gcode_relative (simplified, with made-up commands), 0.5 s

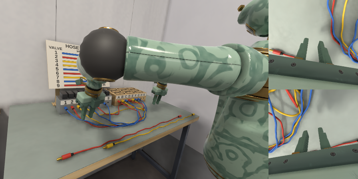R 555 -110 98, 18 -2 -98, -11 -99 1, 27. L 537 402 99, 26 4 -97, 16 -99 1, 27. Base. Camera 9 626 378, 71 -66 -23, -65 -75 15

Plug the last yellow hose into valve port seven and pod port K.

T1 G91 G1 X-45.6 Y-101.3 Z1.6 A-0.6 B-1.2 C-18.1 S26.7
T2 G91 G1 X-38.7 Y-18.1 Z0.3 A-0.6 B1.3 C15.4 S26.6
